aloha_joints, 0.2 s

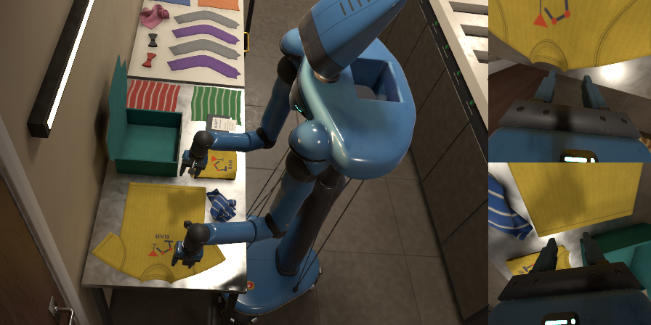R joints -28 1 117 -6 -107 116, 429 -55 132, 21 0 -98, 98 0 21, 50. L joints 21 -3 117 5 -103 70, 430 333 113, 21 0 -98, -98 0 -21, 50. Torso joints 733. Base. Camera 417 1044 1653, -11 -61 -79, -99 1 13
[0.371, -0.046, 2.045, 0.079, -1.800, 1.225, 0.53, -0.487, 0.021, 2.037, -0.101, -1.870, 2.017, 0.53, 0.733, 0.000, 0.000, 0.000]

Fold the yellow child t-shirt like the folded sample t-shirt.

[0.364, -0.041, 2.019, 0.073, -1.796, 1.229, 0.53, -0.482, 0.023, 2.006, -0.092, -1.858, 2.017, 0.53, 0.733, 0.000, 0.000, 0.000]
